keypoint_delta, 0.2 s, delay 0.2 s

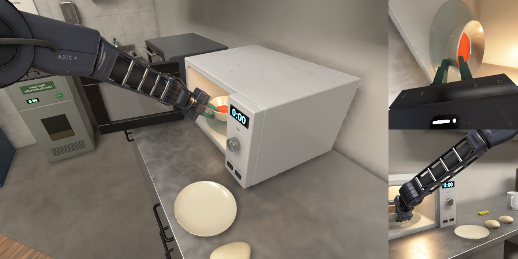R 55 441 733, 71 62 34, 56 -79 26, 26. Camera 546, -3 58 82, 100 5 0

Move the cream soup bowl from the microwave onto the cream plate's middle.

R431500436505494499499500496
